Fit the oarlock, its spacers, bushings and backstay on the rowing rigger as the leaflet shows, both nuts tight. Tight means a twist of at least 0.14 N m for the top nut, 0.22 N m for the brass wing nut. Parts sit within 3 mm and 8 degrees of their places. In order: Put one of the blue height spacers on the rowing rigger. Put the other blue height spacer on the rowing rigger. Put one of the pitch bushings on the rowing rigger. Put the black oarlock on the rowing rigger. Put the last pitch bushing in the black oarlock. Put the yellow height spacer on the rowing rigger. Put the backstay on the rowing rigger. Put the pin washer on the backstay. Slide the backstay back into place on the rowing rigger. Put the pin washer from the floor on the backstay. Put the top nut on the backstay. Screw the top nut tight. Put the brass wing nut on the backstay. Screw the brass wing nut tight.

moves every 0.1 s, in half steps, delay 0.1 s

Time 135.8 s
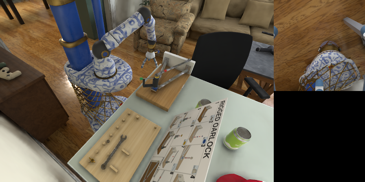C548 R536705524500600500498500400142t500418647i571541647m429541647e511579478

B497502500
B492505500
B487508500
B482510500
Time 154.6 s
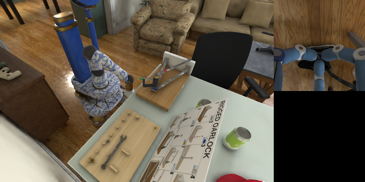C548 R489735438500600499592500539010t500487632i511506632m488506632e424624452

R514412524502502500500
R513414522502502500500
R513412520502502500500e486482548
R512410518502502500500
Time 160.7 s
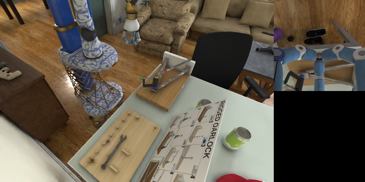C548 R494609447500600500593500536010t500487632i511506632m489506632e420530476

B520488500
B527484500
B534481500
B539478500
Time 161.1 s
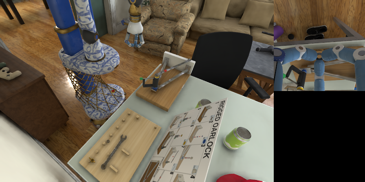C548 R500609437500600500593500536010t500487632i511506632m489506632e425530468

B542475500
R500498498 B544474500
B545474500
B544475500
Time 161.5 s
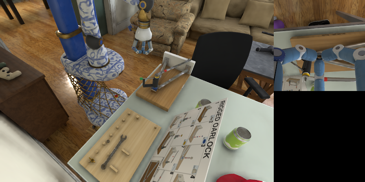C548 R513609415500600500593500536010t500487632i511506632m489506632e439530445

B542476500
B539477500
B534480500
B528484500
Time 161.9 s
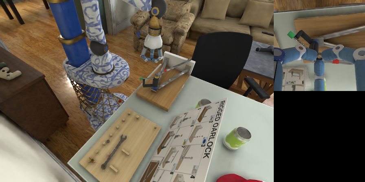C548 R523609398500600500593500536010t500487632i511506632m489506632e449530427

B521488500
B514492500
hold
hold
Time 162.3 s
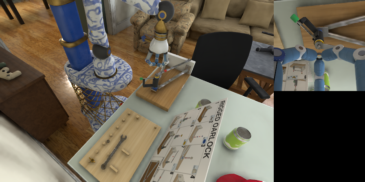C548 R527609392500600500593500536010t500487632i511506632m489506632e452530421

hold
hold
hold
hold
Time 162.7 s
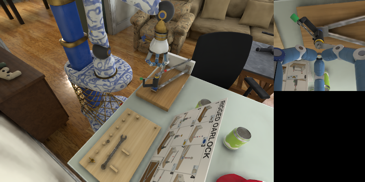C548 R527608392500600500593500536010t500487632i511506632m489506632e452530421

R507514494
R514532489
R514538489
R510534491
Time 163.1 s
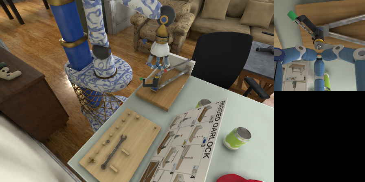C548 R528613390499600500593500536010t500487632i511506632m489506632e453531416

R505520497
hold
hold
hold
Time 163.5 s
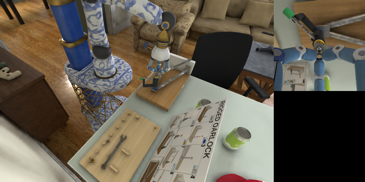C548 R529617390500600500593500536010t500487632i511506632m489506632e454533412

hold
hold
R500498498
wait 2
Ri497499499m504497496
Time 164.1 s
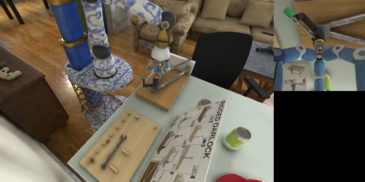C548 R529616389500600500593500536010t500487632i511506632m489506632e454533412

hold
R502504500
R502510502t500502498m503498497
R500514502i498499499m503498498
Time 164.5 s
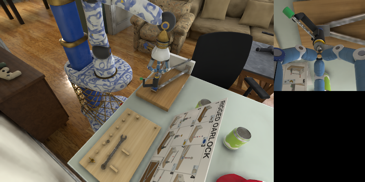C548 R529617390500600500593500536010t500487632i511506633m489506632e454533411

R500514500
R500512500t500502499
R500510500
R500506500
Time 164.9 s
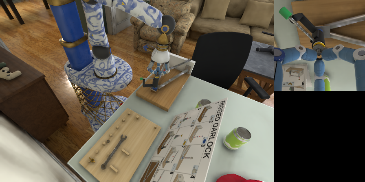C548 R530620390500600500593500536010t500487632i511506633m489506632e455533410

hold
hold
R498500500
hold
R500502498
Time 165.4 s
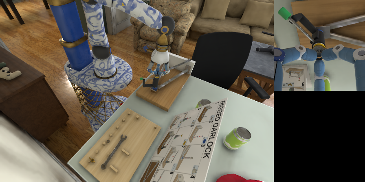C548 R529621390500600500593500536010t500487632i511507633m489506632e455533410

R500504498
hold
R500504500
R500506500
